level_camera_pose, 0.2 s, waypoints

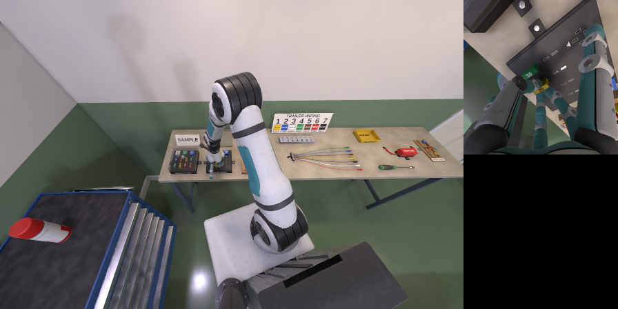R -94 816 512, 0 100 0, 100 0 3, 3, tips 0 -10 145, 100 -32 140, 6 8 145, -5 8 146, -89 -29 145. Base. Camera 1724, 0 81 58, 100 0 0
R476704378500600500600500503003t500500500i500500500m500500500r500500500l500500500 B500500500

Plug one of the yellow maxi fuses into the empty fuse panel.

R477707378500600500600500503029t500533472m482475475r518474474l499500500
